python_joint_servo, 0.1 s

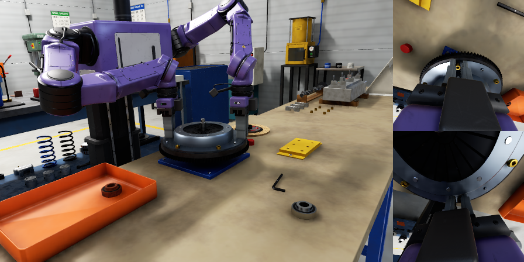R joints 66 33 94 130 -72 -119 104, 305 -48 92, 0 -1 -100, 51 -86 1, 16. L joints 117 12 42 91 -41 -62 89, 512 70 94, 0 0 -100, 27 -96 0, 15. Torso joints 787. Base. Camera 983 -679 361, -64 72 -28, 76 65 -5
right.servo_j([1.144, 0.583, 1.646, 2.276, -1.249, -2.071, 1.823])
right.gripper.move(0.016)
left.servo_j([2.039, 0.207, 0.740, 1.589, -0.713, -1.079, 1.551])
left.gripper.move(0.015)
torso.move(0.787)
base.move(0.000, 0.000, 0.000)

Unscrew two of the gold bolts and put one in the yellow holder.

right.servo_j([1.142, 0.614, 1.653, 2.289, -1.254, -2.058, 1.795])
right.gripper.move(0.015)
left.servo_j([2.019, 0.227, 0.773, 1.592, -0.746, -1.109, 1.366])
left.gripper.move(0.000)
base.move(0.000, 0.000, -0.001)
